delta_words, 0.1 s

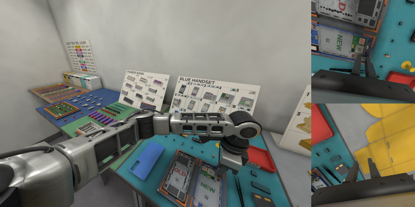R 446 337 102, 0 100 0, 76 0 -65, 29. L 237 390 228, -1 100 1, 51 0 86, 13. Base. Camera 421, 0 46 89, 100 0 0

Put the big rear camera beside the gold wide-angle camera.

L right 0 open 15 B500500500
